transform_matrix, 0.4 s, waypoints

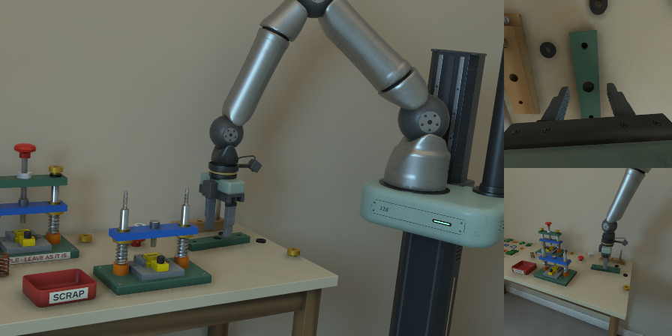R 352 -330 841, 0 0 -100, 24 97 0, 58. Base. Camera 1640 654 1304, -80 -56 -19, -59 80 9
matrix: -0.970 0.242 -0.001 0.352 0.242 0.970 0.000 -0.330 0.001 0.000 -1.000 0.841; gripper: 0.058
base: 0.000 0.000 0.000

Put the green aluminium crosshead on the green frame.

matrix: -0.970 0.244 -0.001 0.353 0.244 0.970 0.000 -0.330 0.001 0.000 -1.000 0.814
